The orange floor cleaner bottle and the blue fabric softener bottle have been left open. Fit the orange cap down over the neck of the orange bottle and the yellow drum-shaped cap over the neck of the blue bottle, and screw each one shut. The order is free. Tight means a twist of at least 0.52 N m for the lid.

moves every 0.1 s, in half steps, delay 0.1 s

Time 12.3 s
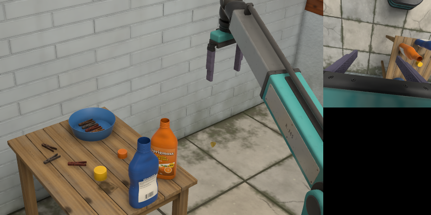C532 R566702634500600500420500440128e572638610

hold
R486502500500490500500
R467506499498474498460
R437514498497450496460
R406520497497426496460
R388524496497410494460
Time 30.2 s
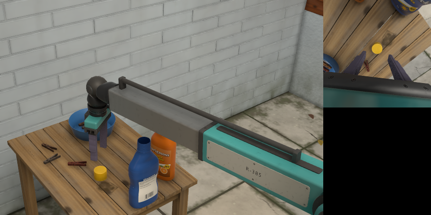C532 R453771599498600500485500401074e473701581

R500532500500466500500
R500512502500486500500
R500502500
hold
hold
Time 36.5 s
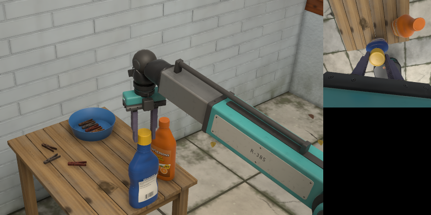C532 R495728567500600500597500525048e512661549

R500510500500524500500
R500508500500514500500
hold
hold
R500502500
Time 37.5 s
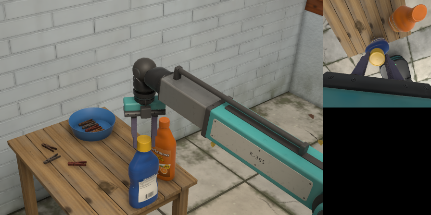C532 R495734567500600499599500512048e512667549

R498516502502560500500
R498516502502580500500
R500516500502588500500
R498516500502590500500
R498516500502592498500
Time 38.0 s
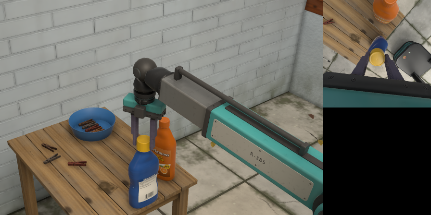C532 R495734567499600500585501447048e512667549

R498518500500592498500
R500518500500592498500
R498518500500592498500
R498518500500592498500
R498518498500592498500
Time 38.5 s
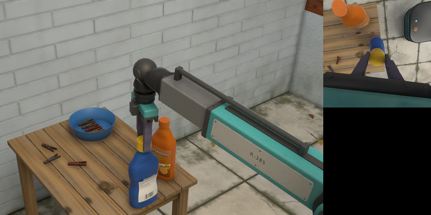C532 R495734567499600501519501402048e512667549

R498518498500592498500
R498518498498592498500
R498518498498592500500
R498518498498592500500
R496518499498592500500
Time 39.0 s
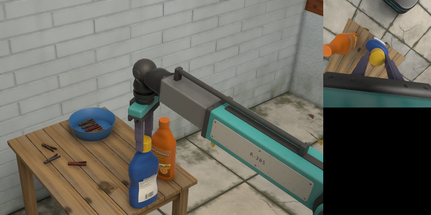C532 R495734567500600501440501420048e512667548

R496518501498592500500
R496518501498592500500
R496516501498592502500
R496514501498592502500
R496510501498588502522
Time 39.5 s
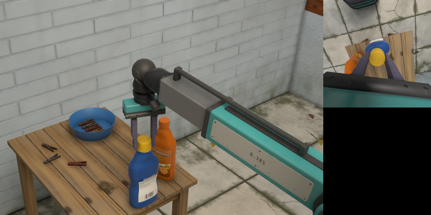C532 R495734567501600501401501489048e511667549

R496508501500570502500
R496504499500546502500
R498504500500524502500
R498504500
hold
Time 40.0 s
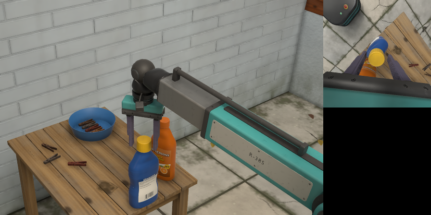C532 R495735567501600500404501526070e511667549

hold
hold
hold
R500474500
R500450500
R500454500498500500500
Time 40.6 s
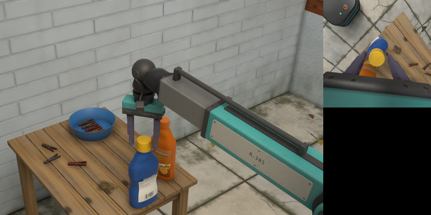C532 R495731567500600501404500526070e512663549

R502476500498500500460
R502492500500500500460
R500498500500500500460
hold
R500502500500500500460
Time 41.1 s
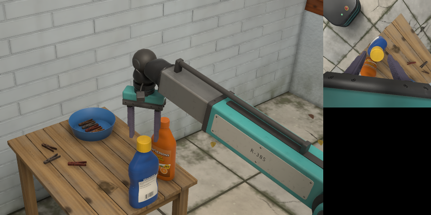C532 R495726567500600500404500526058e512660549

R500502500500500500477
R500500500
hold
R500502500
R500512500
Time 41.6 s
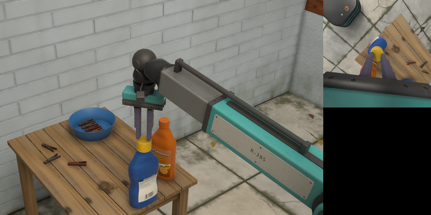C532 R495726567500600500404500526024e512660549

R498522500500506500500
R498522502500536500500
R498526502500570500500
R498528502500588500500
R498528502498592500500
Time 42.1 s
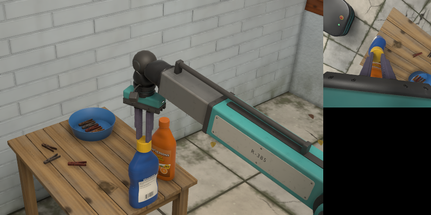C532 R495727567500600501422499563024e512661549

R498530502498594500500
R498532502500594500500
R498532502500592500500
R498532502498588500500
R496530503498572500500
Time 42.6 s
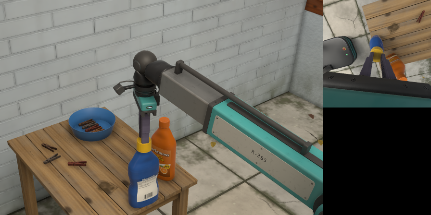C532 R495728567499600500492500600024e512662549

R498530502500552498500
R498528502500530498500
hold
hold
R500504500
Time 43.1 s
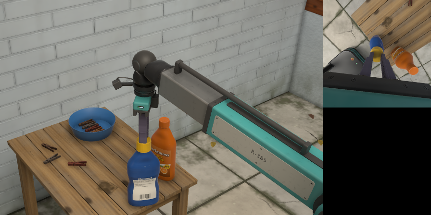C532 R495728567500600500515500599024e512662549

R500478500500502500540
R502450500500502500540
R505430495500502500540
R514424486500502500540
R524426474500500500540
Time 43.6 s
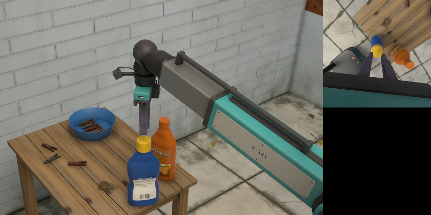C532 R496715566500600500516500599050e513650548

R538442459500500500540
R543460452500500500540
R534478462500500500540
R522490476498500498534
R511496490
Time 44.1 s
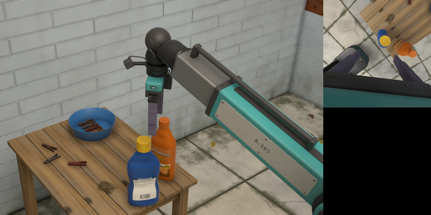C532 R505705556500600500516500599128e522642539

R504500497500500500500
hold
hold
hold
hold
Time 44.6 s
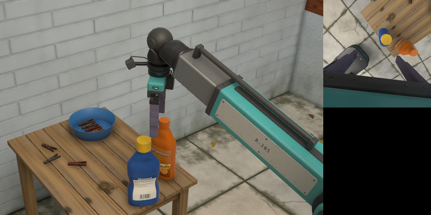C532 R505705556500600500516500599128e522642539

hold
hold
hold
hold
hold
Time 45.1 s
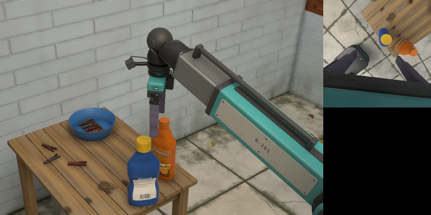C532 R505705556500600500516500599128e522642539

done
